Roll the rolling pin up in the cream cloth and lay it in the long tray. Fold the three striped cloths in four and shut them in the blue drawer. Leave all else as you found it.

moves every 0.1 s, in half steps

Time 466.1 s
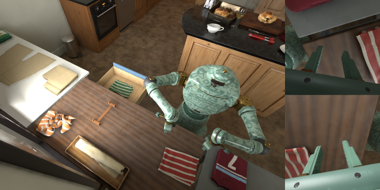C554 R545753355500600501526499597043e514701420 L610757324500600500415500447045e679723316

R515514447497508499500 L471508471498462501500e476500503
R515514447498506501500 L470506474500464500500e476492503
R515514447500506500500 L470506474500464500500e476492503
R515516447500506500500 L470508474498464501500e474498504
R512514446498506501503 L470508474498464501500
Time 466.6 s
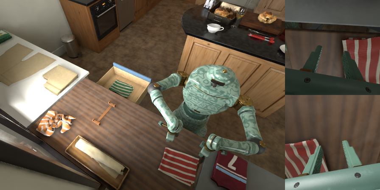C554 R549758340500600501532499595043e522703407 L601759317500600500438500422045e672723317

R513514448498506501500 L470506474498464501500
R513514448498506501500 L473508474500464500500
R510512459497506499500 L478506478500472500500
R508506474 L486502488498482501500
R505500490500502500500 L492498495
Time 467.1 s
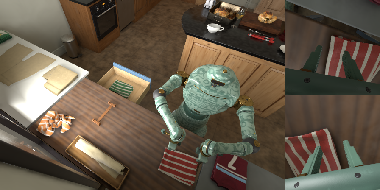C554 R552761328500600500537500593046e530706398 L595761311501600500462501408045e665724318

R503500498
L501500502501500502500
hold
L501498502
R500498500498500501497 L500498500
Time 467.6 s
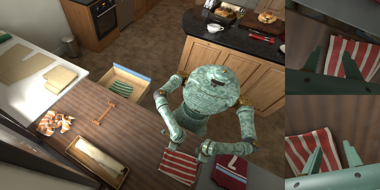C554 R552761328500600500537500593046e531706397 L594761311500600500463500407045e665724318

R500506496 L492504502
R502516492500498500495 L481514504499498498495
R503528489 L477524505499496498500
R503536489498498501500 L479532503
R502540492498498501500 L488538503
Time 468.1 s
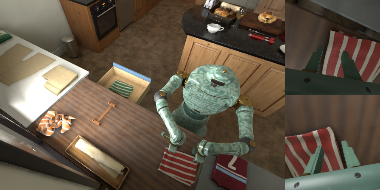C554 R552767325499600500536500593040e532709395 L590766311501600500464500407040e661727320

R502542499 L497538502
R501534502 L501532502
R501522502 L501520502
R500508500 L501510502
hold
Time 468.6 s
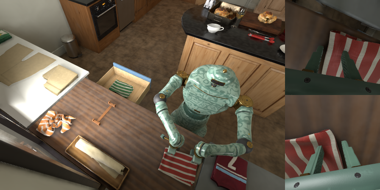C554 R552775325500600500536501593040e532714394 L589774311500600500464500407040e661731320

hold
hold
R501500502
R502504503 L501502502498500501500
R502506503501500497500 L501504502
R501504502 L499504503
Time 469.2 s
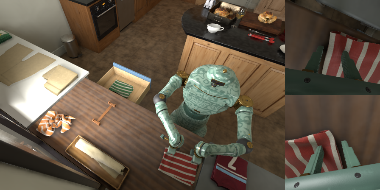C554 R553776325501600500536500593040e531715394 L590774311500600499464499407040e661732320

R498502501500500500500 L498504501
R501502502 L500504500
R501502502 L503504501
R500502500 L501502502
R500502500500500500495 L500502500500500500495
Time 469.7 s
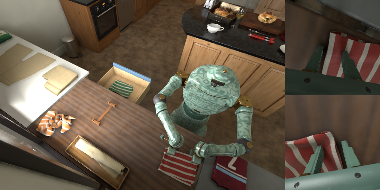C554 R552777325500600500536500593040e531715394 L589776311500600499464499407040e661733320

R499504498 L499504498
R501502497500500500495 L499504498500500500494
R500502496 L498502497
R498502497500500500495 L500504496500500500493
R498502497 L500504496
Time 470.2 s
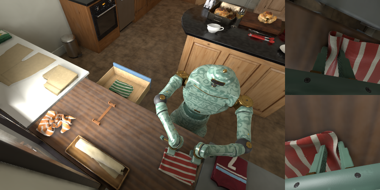C554 R552777324500600500536500593025e532716394 L589776310500600499464499407023e661733320

R498502497500500500493 L500502496500500500496
R500504496 L499504494
R500504496500500500495 L499504494500500500494
R498504497
R497502495500500500495 L500504496502500499496
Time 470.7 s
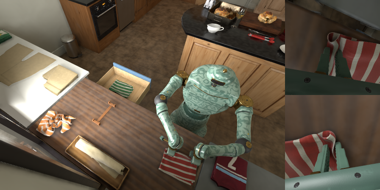C554 R552777323500600500536500593010e533716393 L589776309500600499464499407009e660733320

R499504494 L499504494
R499504494500500500497 L499504494500498500497
L500504496
R498504497500500500495 L500504496500500500500
R497504495 L499504494
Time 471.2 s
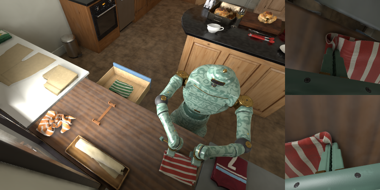C554 R551777322500600500536500593002e534716392 L588776308500600499465499407003e660732321

L499504494500500500495
hold
R499502498 L500504500
hold
hold
hold
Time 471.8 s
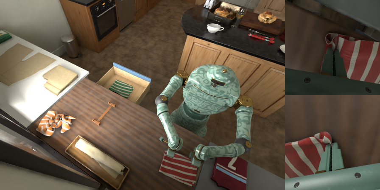C554 R551777321500600500536500593002e535716392 L588776307500600499465499406002e659732321

R501492497 L499494498
R500480496 L500482496
R499464494 L499466494
R499454494 L498456492
R499452494 L496452493502500499500
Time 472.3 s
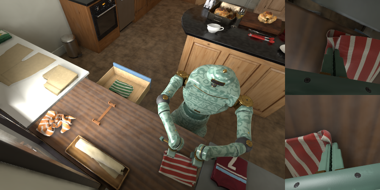C554 R550770320500600500536500593002e536713391 L587769306500600500465500406002e658728321

R499458494 L496456493
R499466494 L499466494
R498476497 L501476497
R500488500
R501496502 L500496500
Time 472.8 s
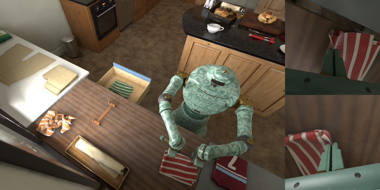C554 R550763319500600500536500593002e539709390 L587762305500600501465501406002e656722321

hold
R500498500
hold
hold
R501502502501500502518
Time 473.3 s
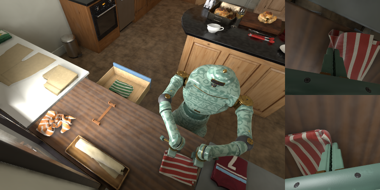C554 R550763318500600500536500593002e539709390 L587762304500600500465501406002e656722321

R501506502501498502538
R502510499
R502514496500500500509
R506522494
R506528494
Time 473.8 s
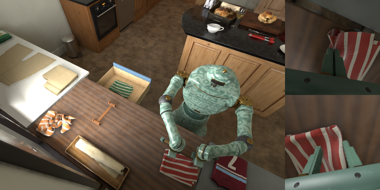C554 R551768317500600501535500594044e540711389 L587762304500600500465501406002e656722321

R504526495
R504520495
R503510498
hold
hold
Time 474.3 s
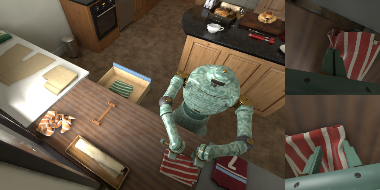C554 R551772316500600501535500594044e541714388 L587762304500600500465501406002e656722321

R500498500498500501488
hold
R501498502500500500500
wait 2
R501498502500500500488
hold
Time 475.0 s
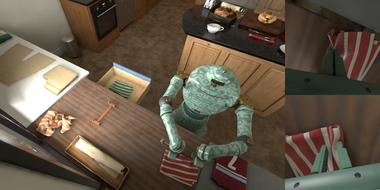C554 R551772316499600500535500594020e541714388 L587762304500600501465501406002e656722321

R500498500500500500489
hold
R501500502
hold
hold
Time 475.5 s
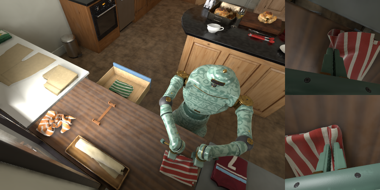C554 R551772316499600500535500594008e541714388 L587762304500600501465501406002e656722321

hold
R501498502500500500495
hold
hold
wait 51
R502500503 L501504506
